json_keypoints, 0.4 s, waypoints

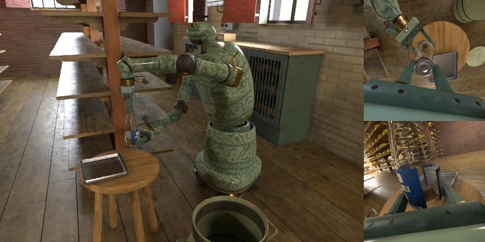R 695 145 600, 81 58 0, 58 -81 -2, 70. L 690 138 773, -1 1 -100, 35 94 1, 42. Camera 914 1378 1180, -35 -87 -36, -93 37 0
{"right": {"points": [597.9, 74.7, 600.7, 668.9, 181.4, 601.1, 721.5, 108.4, 599.6]}, "left": {"points": [691.3, 136.8, 892.6, 701.4, 167.2, 772.8, 679.3, 108.7, 772.4]}}

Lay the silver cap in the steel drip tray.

{"right": {"points": [596.8, 75.4, 600.7, 670.5, 178.2, 600.6, 717.5, 113.2, 600.5]}, "left": {"points": [690.3, 136.3, 895.1, 677.6, 160.1, 775.2, 702.1, 113.7, 774.9]}}
